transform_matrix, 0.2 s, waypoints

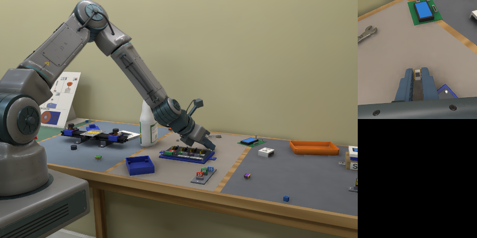R 643 -206 15, 70 -30 -65, -39 -92 0, 12. Base. Camera -357 -737 382, 81 53 -23, 55 -84 -1
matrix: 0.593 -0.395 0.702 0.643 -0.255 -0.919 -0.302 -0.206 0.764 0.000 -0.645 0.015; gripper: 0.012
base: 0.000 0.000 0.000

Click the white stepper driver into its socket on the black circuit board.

matrix: 0.593 -0.395 0.701 0.643 -0.255 -0.919 -0.302 -0.206 0.764 0.000 -0.646 0.025; gripper: 0.000
